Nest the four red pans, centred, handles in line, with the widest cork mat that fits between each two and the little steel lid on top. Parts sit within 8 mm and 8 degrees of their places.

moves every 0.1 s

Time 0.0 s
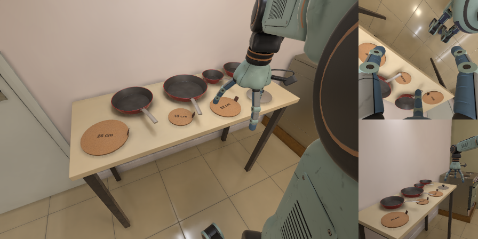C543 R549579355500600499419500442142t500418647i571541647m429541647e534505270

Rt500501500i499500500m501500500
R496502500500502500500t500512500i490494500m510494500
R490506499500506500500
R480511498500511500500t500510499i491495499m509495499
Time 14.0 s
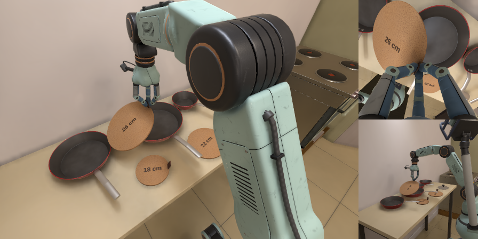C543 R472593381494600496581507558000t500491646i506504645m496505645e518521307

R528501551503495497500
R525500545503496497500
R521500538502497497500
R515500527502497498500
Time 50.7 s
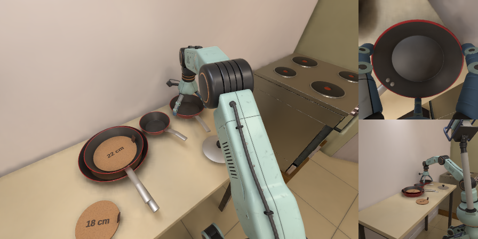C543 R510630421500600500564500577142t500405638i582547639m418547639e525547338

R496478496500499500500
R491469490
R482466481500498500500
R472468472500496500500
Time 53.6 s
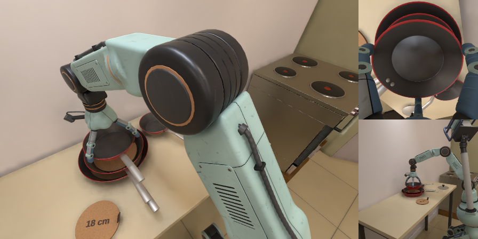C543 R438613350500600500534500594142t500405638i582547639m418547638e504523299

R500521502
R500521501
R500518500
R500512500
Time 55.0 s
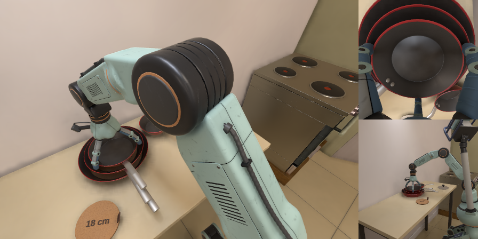C543 R438624351500600501534499594142t500405638i583547638m417548638e501526302

Rt500497498i503501498m498502498
Rt500496496i503502497m497502497
R500500500t500497498
hold
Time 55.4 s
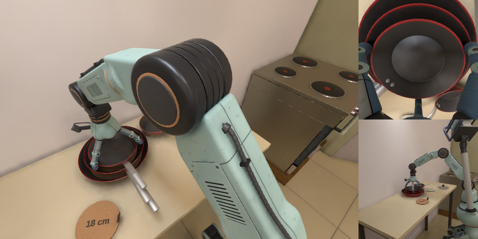C543 R439624351501600500534500594142t500400635i586549635m414550635e501526302

Ri501501499m499500499
R500499500t500499499i501501499m499500499
R500493500
R500486500m499501499
R500483500
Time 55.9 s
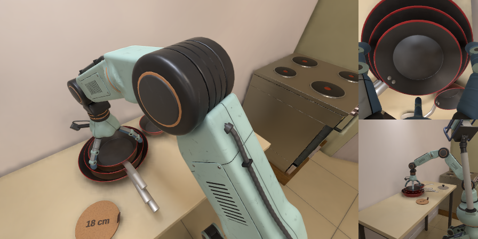C543 R439621351501600500534500594142t500399634i587550634m414550635e502525301

R500484500m498501499
R500490500
hold
hold
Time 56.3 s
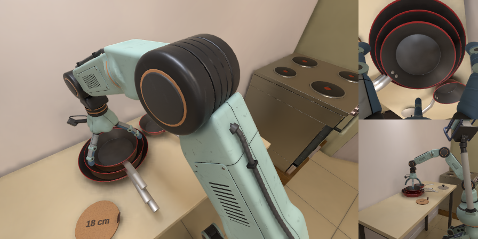C543 R439617351501600500534500594142t500399634i587550634m412551634e503524300

hold
R500492498500501500500t500511508i489494509m511494509
R502483494500503500500
R506477482500509500500t500510508i489494509m511494509
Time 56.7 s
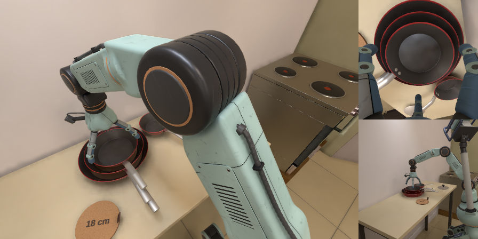C543 R439612349501600500538500593142t500409641i579545641m421546641e504523299

R510478469500515500500t500509506i489494506m511493507
R515484457500522500500t500509505i489494504m512493504
R518491448499527500500t500509503i489494502m512493502
R519496444499529500500t500508502i489494501m511494501
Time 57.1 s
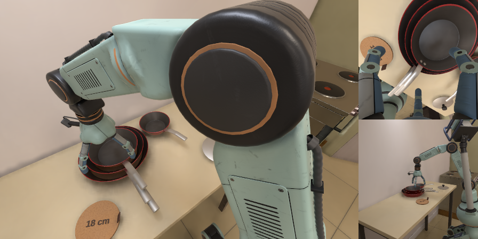C543 R446606329500600500567499574138t500420646i565538646m435538646e514514289

R519499443499529500500t500506500i489494500m511494500
R519500444499529500500t500505500i489494500m511494500
R518501445499529500500t500509500i489494500m510494500
R517503449499526500500t500510500i489494500m511494500
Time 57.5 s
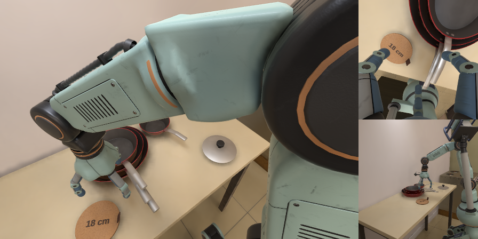C543 R454606305500600501592500540112t500430647i552530646m448530646e527508279

R514504456499522500500t500510500i489494500m511494500
R510508470499516500500t500509500i489494500m511494500
R505510483499509500500t500509500i489494500m510494500
R502507493499504500500t500510500i490494500m510494500
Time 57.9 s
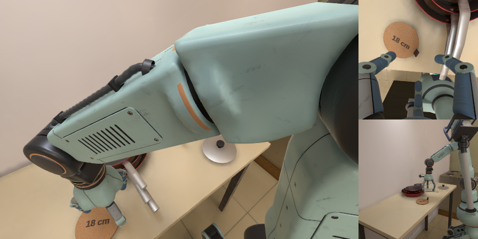C543 R458609294500600501598500520084t500442647i539523646m460523646e533506276

Rt500510500i490494500m510494500
R500500500t500510500i490494500m510494500
Rt500510500i490494500m510494500
Rt500512500i490494500m510494500
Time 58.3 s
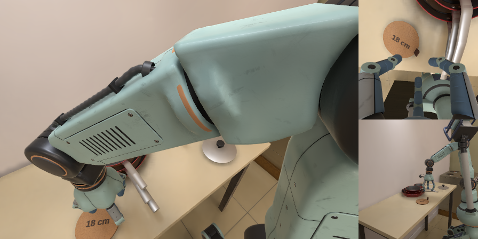C543 R458610294500600501598500520057t500455647i527516647m472516647e533506276

Rt500512500i490494500m510494500
Rt500513500i496497500m504497500
Rt500513500i496497500m504497500
Rt500513500m503498500
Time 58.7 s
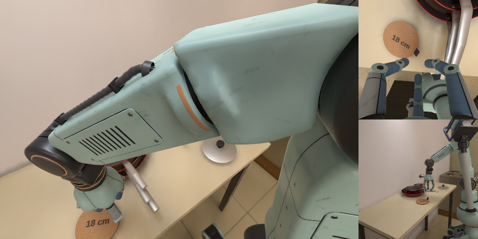C543 R458610294500600500598500520035t500471647i520512647m479512647e533506276

Rt500502499i496498499m504498499
Rt500505497i490495496m510495496
R500504500500501500500t500504499i497499499m503499499
R501511500499502500500t500509498i494496497m506496497
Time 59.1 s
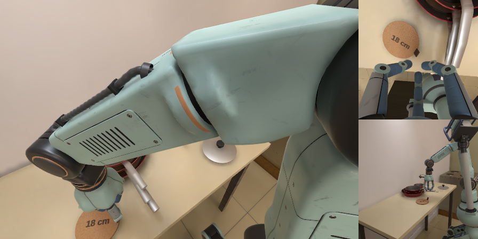C543 R458611294500600500598500519021t500478645i514509645m486508645e533506276

R502521500499503500500t500511497i491494495m509494495
R501533500500504499500t500498501i503501502m497502502
R499537499t500496503i508505504m492505504
R497534499500502500500
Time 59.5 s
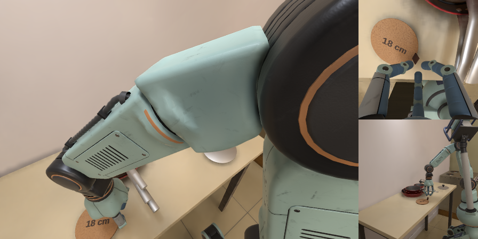C543 R458625293501600500599499515023t500479646i516509646m484509646e526508278

R497527499
R498520500
R498513500
hold
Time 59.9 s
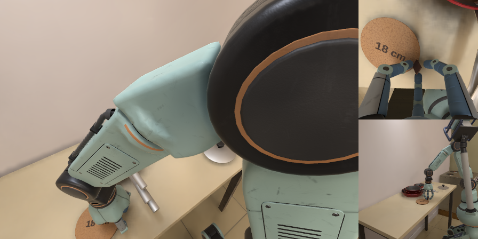C543 R457632293500600500599500514027t500479647i519511647m481511647e519510280

hold
hold
R500500500t500506500i496497500m504497500
hold
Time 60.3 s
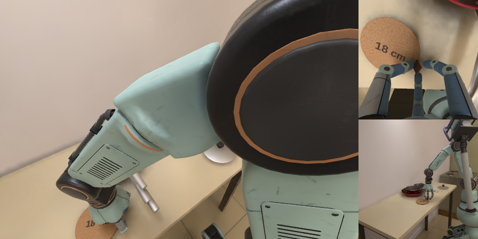C543 R457632293500600500599500514023t500482647i517510647m483510647e519510280

Rt500506500i495497500m505497500
Rt500506500i495497500m505497500
Rt500506500i495497500m505498500
Rt500506500i495497500m505497500
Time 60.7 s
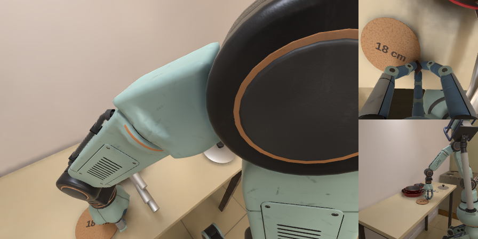C543 R457632293500600500599500514011t500488647i512507647m488507647e519510280

Rt500501499i497498499m505497499
Rt500509495i490494494m510494494
Rt500518489i480488485m520488485
Rt500525484i472484477m527483477
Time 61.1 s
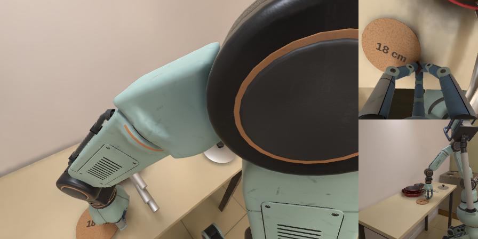C543 R457632293500600500599500514002t500491646i506506645m494506645e519510280

R499497500i475484479
R498491500t500522486m523483480
R495483499501499500500
R490474499i477484480
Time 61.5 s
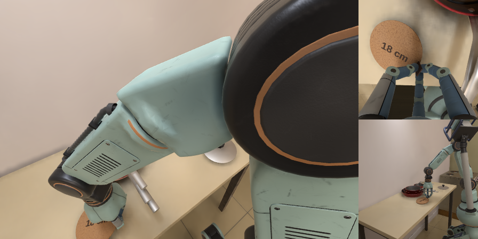C543 R456628293500600500599500514000t500492645i505506644m495506644e521509280

R488464500
R488453503499499500500
R490448512499497500500
R494451527500493500500
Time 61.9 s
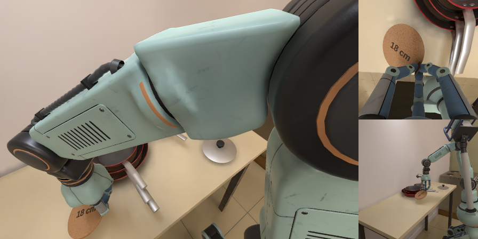C543 R450607297499600500598501518000t500492646i505505644m495505644e527507278

R496460542500489500500
R497472554500487500500
R497484560501486499500
R496493562501485500500
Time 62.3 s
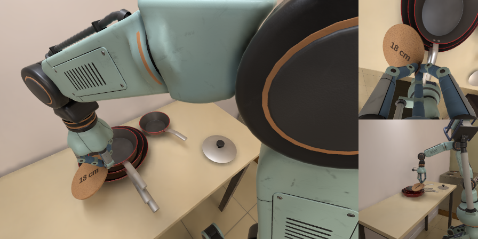C543 R449596320500600499593500537000t500492646i505505644m495505644e525509281

R496498562501484500500
R496500563501484500500
R496501559501485500500
R496501553502487500500
